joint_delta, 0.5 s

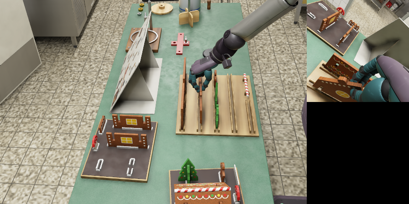R joints 42 26 15 114 55 14 -81, 504 -174 160, 0 0 -100, 100 0 0, 3, tips 15 37 124, 25 55 126, 6 55 125, -10 42 56, -22 41 52. Torso joints 752. Base. Camera 521 968 1058, 11 -76 -64, -99 -10 -6

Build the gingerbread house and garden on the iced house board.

R410438401468396581649497t501514495i497492497m500494497r500501499l500501500 B500500500
